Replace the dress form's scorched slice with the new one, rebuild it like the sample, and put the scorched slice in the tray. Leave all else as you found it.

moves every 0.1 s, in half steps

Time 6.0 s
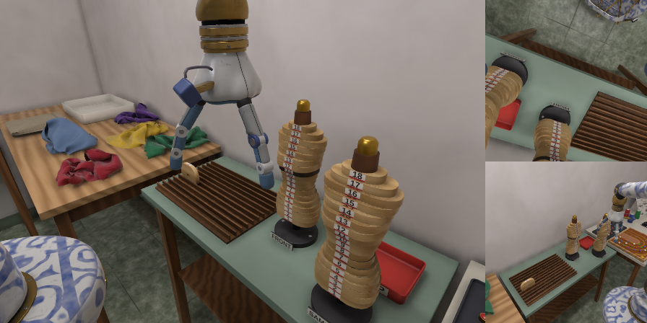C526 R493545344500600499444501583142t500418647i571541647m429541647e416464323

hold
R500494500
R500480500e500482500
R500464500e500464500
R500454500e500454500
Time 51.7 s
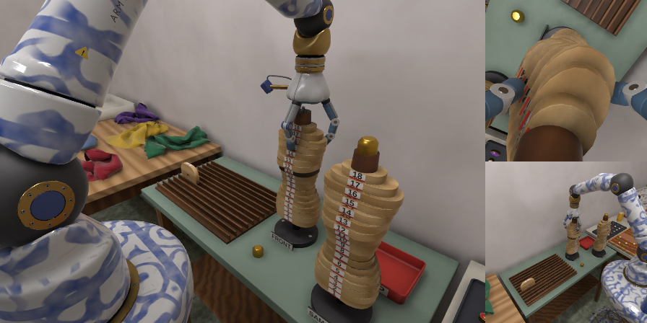C526 R532561401500600500574500568075t500452646i537524646m463524646e473469353

R498500499
R498498499i488486497m512487497
R500488500t500516498m512486497
R502474501
R502452501
R500434500t500517497i489486497m511486497
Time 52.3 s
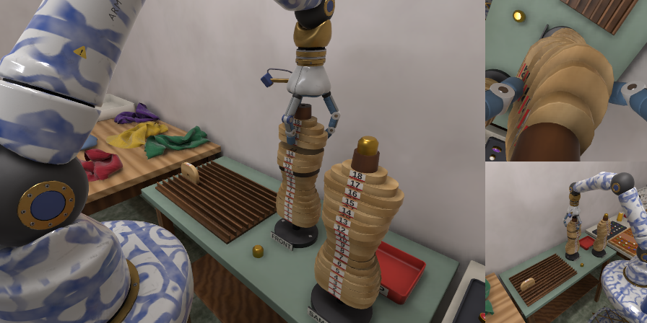C526 R533556401500600500574500568074t500451647i537523646m463523646e472468352

R500424500
R500424500
R501426498i490486497m510486497
R501430498
R498456499
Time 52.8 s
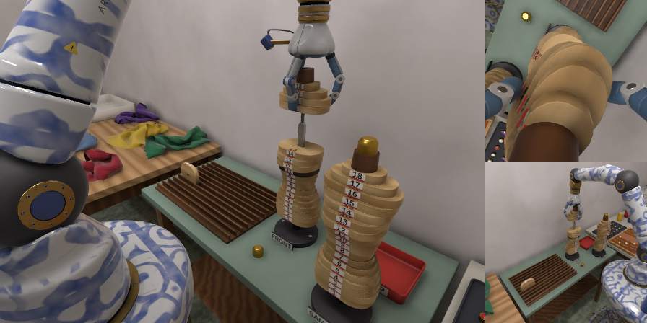C526 R533537401500600500574500567074t500450647i537522646m463522646e470466349

Ri491486497m509487497
R499498502
hold
R496498505
R473496532i492487497m508487497
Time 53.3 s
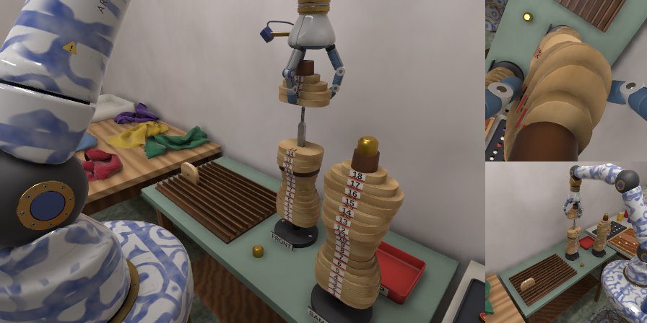C526 R532535402500600500574500567074t500450647i537522646m463522646e470466349

R448496564
R435512578
R436532577
R443550569
R450564563
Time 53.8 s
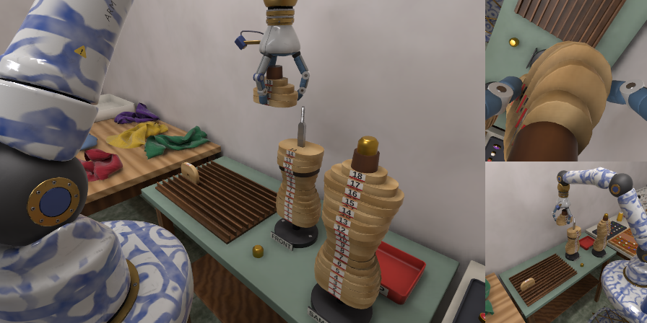C526 R518540420500600500574500567074t500450647i537522646m463521646e466469357

R457578553502498501500
R464586543
R472594534
R480598526500500500500
R485600520
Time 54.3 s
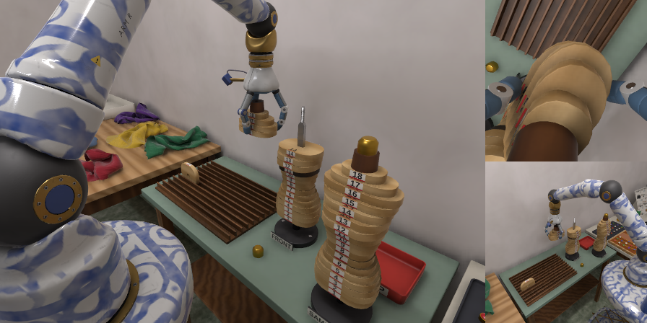C526 R509564431500600500573500568074t500450647i537522646m463521646e466476366

R490604513
R493604512e504540537
R493604510
R491604511
R493600510
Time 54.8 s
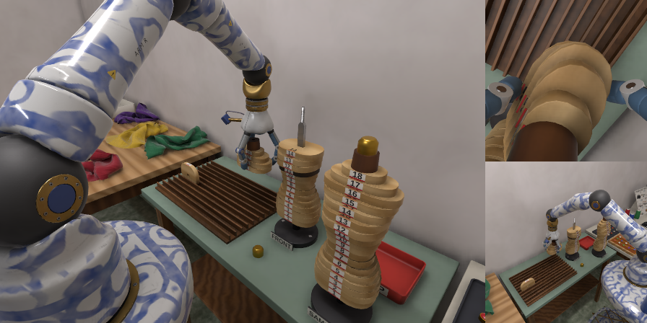C526 R506592434500600500573500568074t500450647i537521646m463521646e468487376

R495596507
R496586505
R499574502i493486497m507487497
R500564500
R500548500
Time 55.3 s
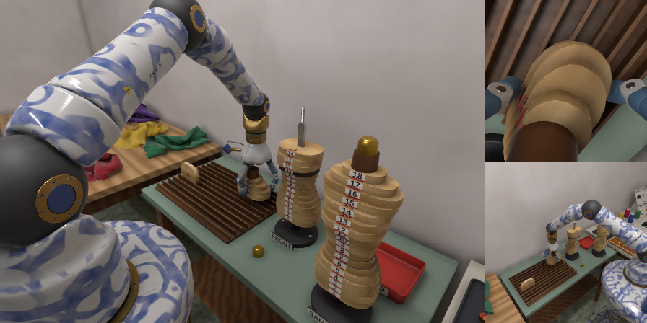C526 R506614436500600500573500568074t500449647i537521646m463521646e471500382

R500532500t500514498i493492498m507492498
R500516500t500505500i498497500m502497500
Rt500499500i500501500m499500500
Rt500499500i501501500m499501500
Rt500499500i502501500m498501500
Rt500498500i503501500m498501500
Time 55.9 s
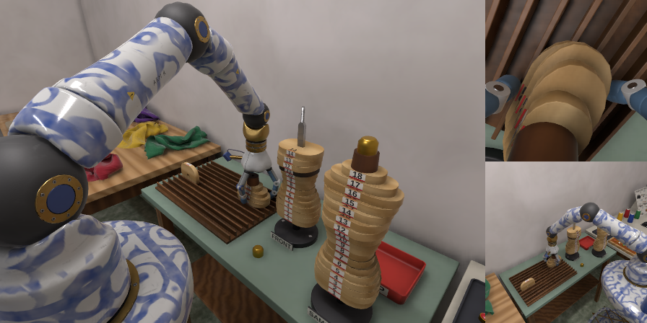C526 R506619436500600500573500568078t500447647i538523646m462523646e472503384

Rt500495500i507503500m493503500
Rt500491500i511505500m489505500
Rt500495500i509505500m491505500
R498486499t500499500i504503500m496503500
R498446499t500503500i501501500m499501500
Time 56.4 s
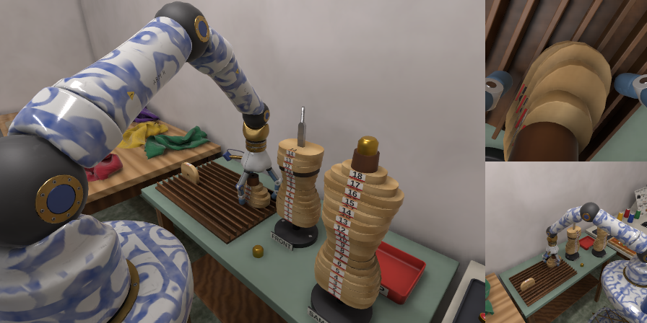C526 R505618436500600500573500568098t500440647i548528647m452528646e472502383

R501408498t500504500
R502392496498506499500
R502392495499514497500
R504402491500524496500
R505414485499532493500
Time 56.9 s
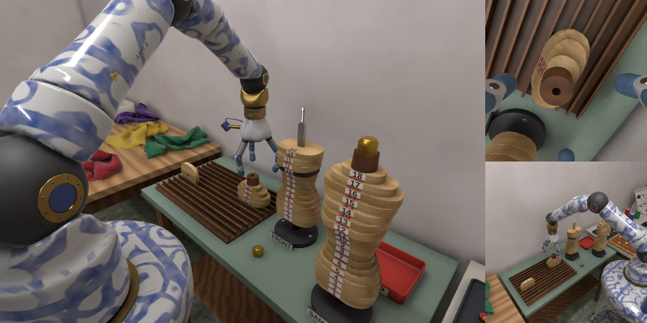C526 R506592435502600501579498561095t500444647i548528647m452528646e466487376

R506426485499538493500
R506430485499538493500
R506432485499538493500
R506434485497538492500
R506434487497538492500
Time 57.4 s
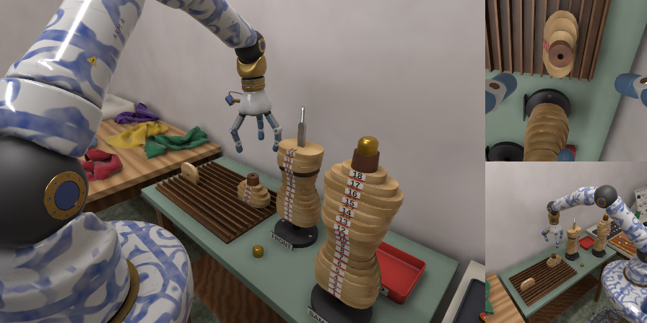C526 R508573430509600498595492530095t500444647i548528647m452528646e459478371

R506436487499536493500
R507438484499536493500
R511442481499538493500
R513448481499538493500
R514456478497538492500
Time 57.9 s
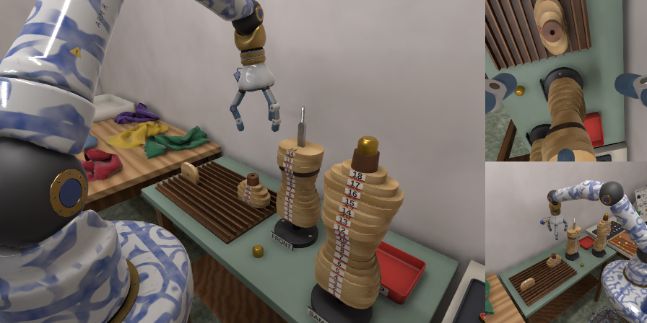C526 R510558426514599494599486497095t500444647i548528647m452528646e455473367

R516462474497536492500
R517468472500536491500
R520474469500538491500
R522482466499538493500
R524486465499536493500
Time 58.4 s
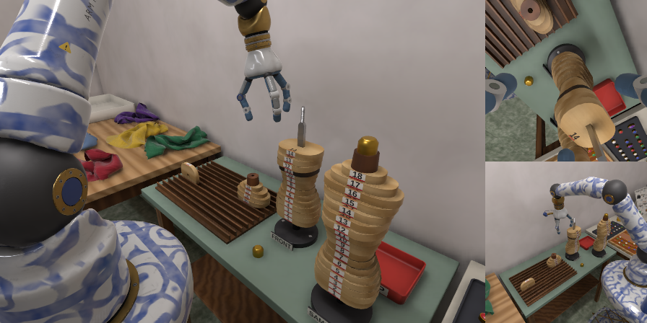C526 R515550418518598488591479464095t500444647i548528647m452528646e452471365

R525490463499536493500e492500503
R526494461497538492500e493502506
R528502462497538492500
R529516458500536491500
R528532462499532493500
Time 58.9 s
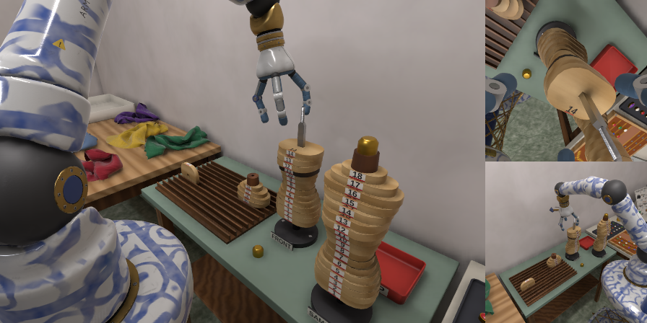C526 R522550408520596481572473436095t500444647i548528647m452528646e452471365

R518548473500520496500
R513552486499510497500
R504532495
hold
hold
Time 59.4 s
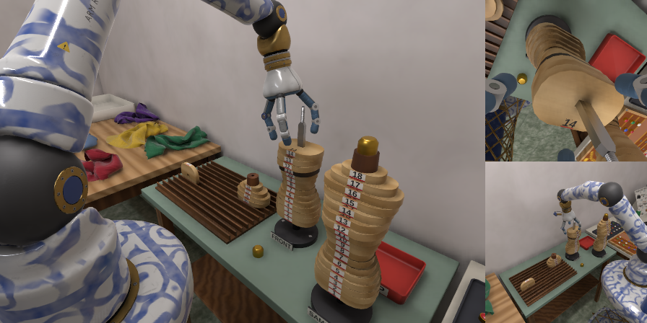C526 R525559404520596478564471429095t500444647i548528647m452528646e453474368

hold
R503512499
R503526497
R503532497
R503530497t500502500i498499500m503498500
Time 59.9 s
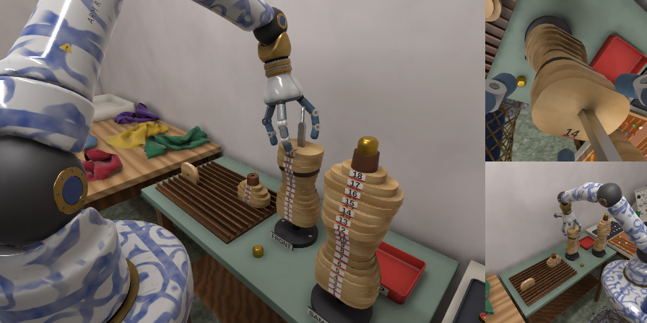C526 R526563404520596478565471430095t500444647i548528647m452528646e454475369

R503520499t500507500i496497500m505497500
Rt500510500
R500502500i496497500m505497500
Rt500504500i496498500m504498500
Ri495498500
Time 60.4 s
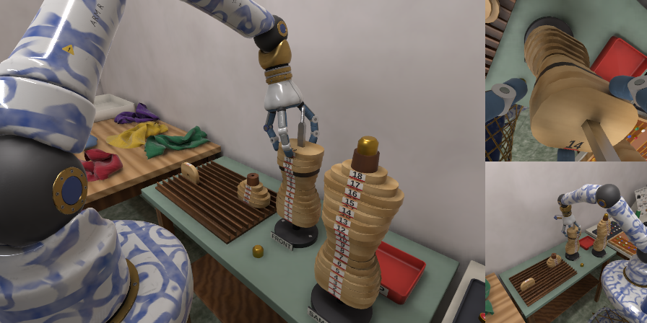C526 R526566404520596478565471430080t500454647i543524647m458524646e454476370

Rt500503500i495498500m505497500
Rt500508499i490494499m511494499
Rt500513498i483491497m517490497
Rt500497500i498499500m502500500
Ri498501500
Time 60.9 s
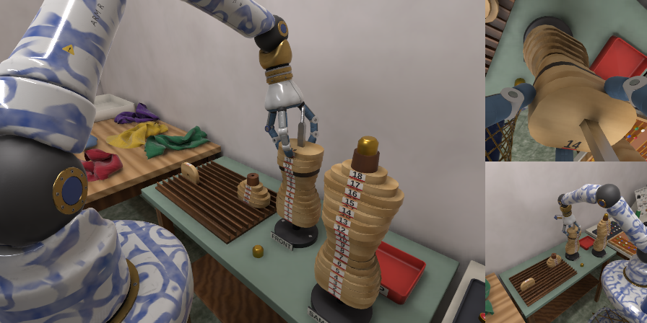C526 R526566403520596478565471430074t500459646i542522647m458522647e454476370

Rt500491501
Rt500497500i497501500m503501500
Ri496500500
Rm504500500
hold
R501492498i495499499m505499499
R501478498
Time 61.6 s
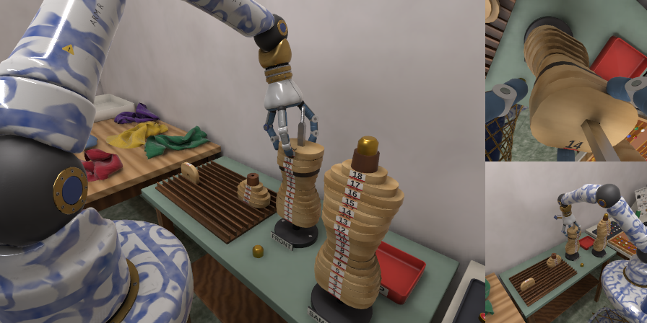C526 R526565404520596478565471430079t500454646i542524647m458524647e454476370

R500458500
R498444499i494499500m506499500
R498436499
R500434500
R500436500i493498500m507499500
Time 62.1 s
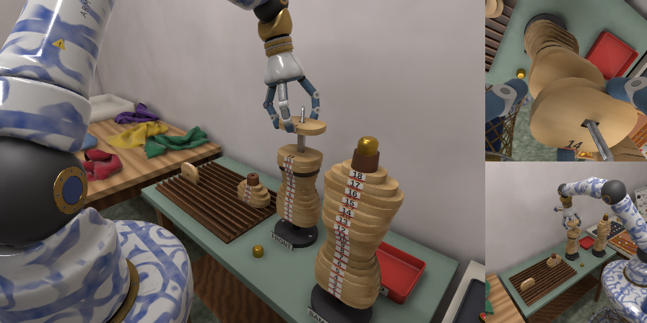C526 R526550404520596479565471429078t500454646i542524647m458524647e453471366

R500436500
R500436500i493498499
R501438498m507498499
R501460498i492499499m508498499
hold
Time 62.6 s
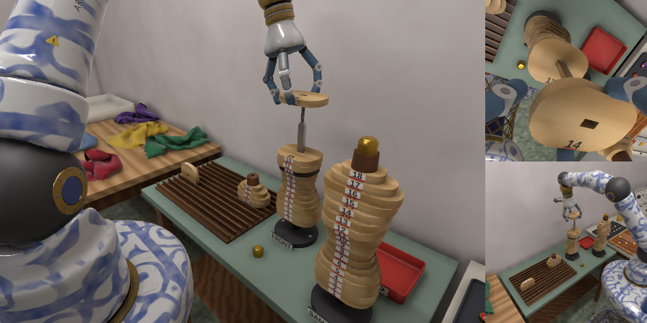C526 R526536403520596479564471429078t500454646i541523647m458523647e453469362

hold
Ri492499499m509499499
hold
R477498507500492500500i491499499
R436494522500476500500
R404494534500464500500m510499499
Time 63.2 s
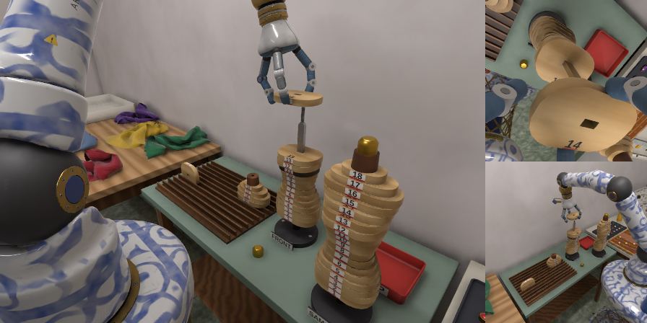C526 R520536406521596480570471434078t500454646i541523647m459523647e450467360

R396502542500460500500
R402514549500460500500i490500499
R407522553500462500500
R408526556499462502500
R410526556499460502500m511498498
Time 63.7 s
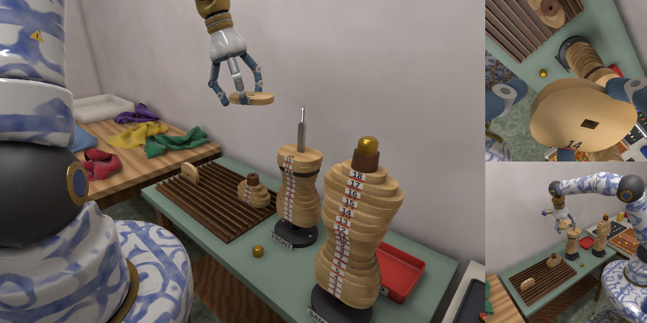C526 R495539419527595488588470463078t500454646i541523647m459523647e439463356

R408526556502460501500i490499498
R407526557502462501500i489499498e466510509
R410528555502462501500
R414536552500460500500
R420546543500460500500m511499499
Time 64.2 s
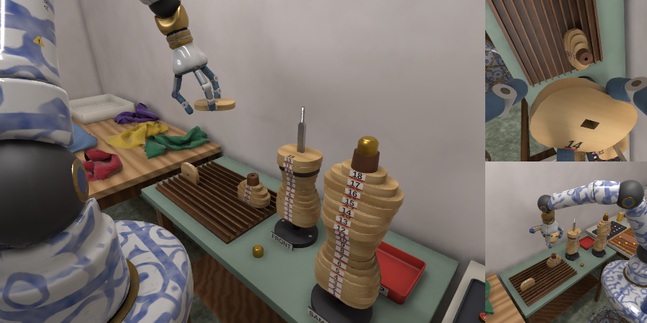C526 R471548434530595499595470497078t500454646i541524646m459523646e431466359

R427558538502462501500i488498499
R434572530502462501500m512498499
R443584521502462501500
R451594511501462503500
R458602506501464503500i487498499
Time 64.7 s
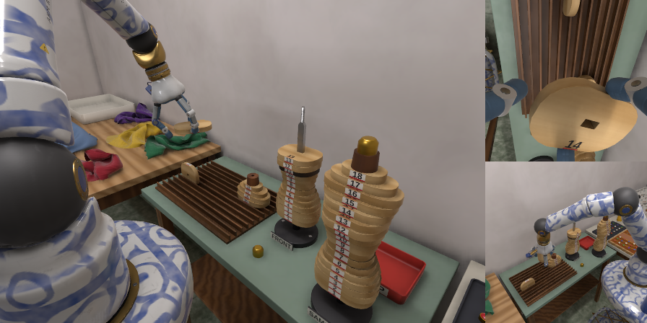C526 R454567441528596509591471530078t500454646i541523646m459523646e426471364

R463604504500466500500
R464604502500466500500m513498499
R464604502502466501500
R466604503502466501500i487498498
R471600502502470501500i486498498
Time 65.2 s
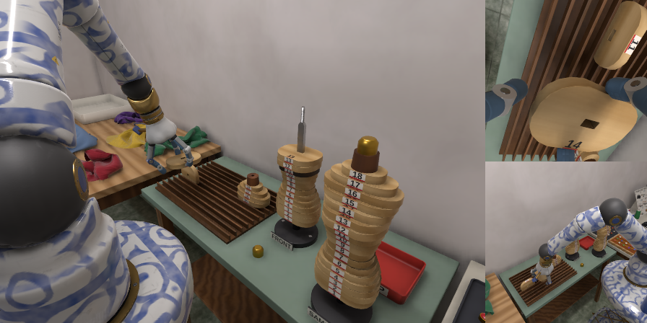C526 R444595443524596517577471556077t500454646i541523647m459523647e423480373

R478596501502478501500
R485586500502486501500m514498498
R494576499
R498560499
R500542500
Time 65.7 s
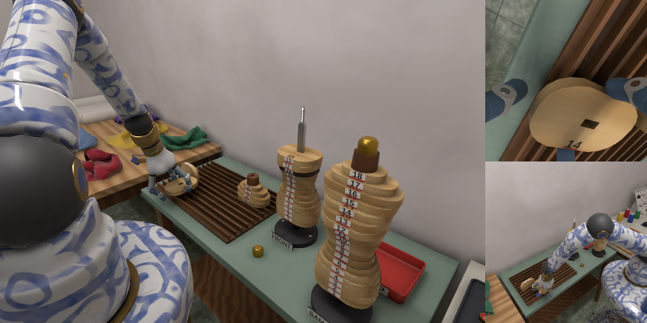C526 R441617443522596520570471565077t500454646i541523647m459523647e420492381

R500524500t500494500i491501499m509502499
R501510498t500490500i495504500m504504499
Ri497505500m503505499
Ri498504500m502504499
Ri499502500m501503500
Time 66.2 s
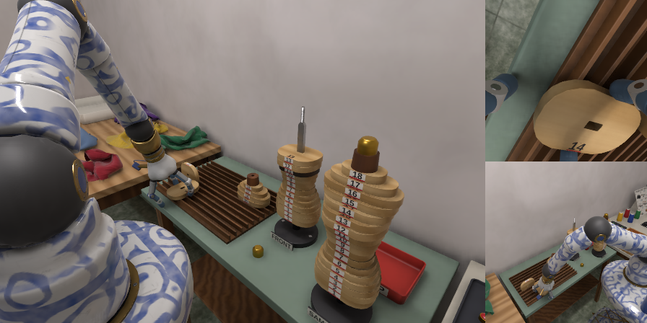C526 R441620443521596520570471565088t500444646i542528647m458528646e420494383

R500498500i500501500m500501500
Ri501501499m499501500
Ri502501499
Ri503501499m498500500
Ri504499500m496499500
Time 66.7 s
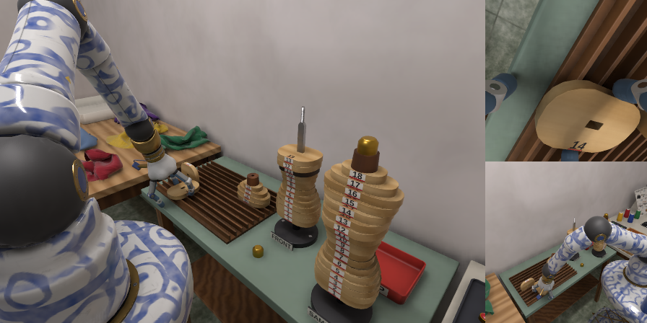C526 R440620443521596520570471565091t500444646i544529646m456530646e420494383

Ri504499500m496498500
R503474499t500497500i506500500m493500500
R505430498500502500500t500496500i506502500m494501500
R517400492500510500500
R534398482500520500500m498501500
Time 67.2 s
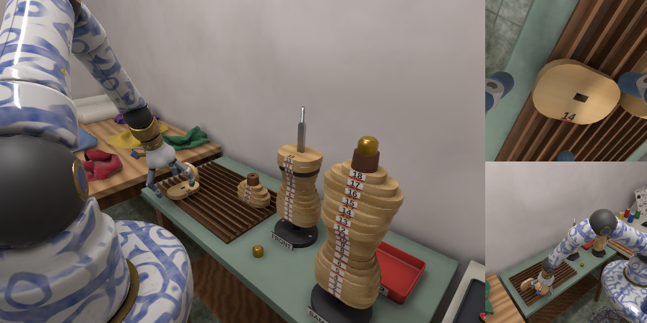C526 R442608442522596520572470563102t500441646i551530646m449529646e421486377

R553408473497528501500
R566416468497536501500
R573420464498540499500
R573422462500540500500
R575420463500540500500
